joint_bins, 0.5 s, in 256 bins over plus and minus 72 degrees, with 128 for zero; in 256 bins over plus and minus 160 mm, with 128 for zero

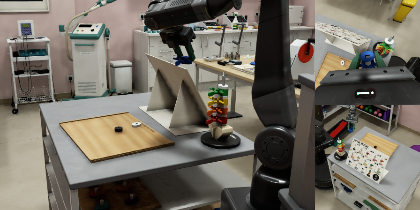R joints -47 17 84 -36 82 98, 483 187 322, 41 -41 -81, -71 -71 0, 41. Torso joints 460. Base. Camera -787 415 528, 95 -9 -29, -10 -100 0

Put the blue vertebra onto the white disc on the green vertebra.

145 120 134 130 139 141 73 128 128 128 128
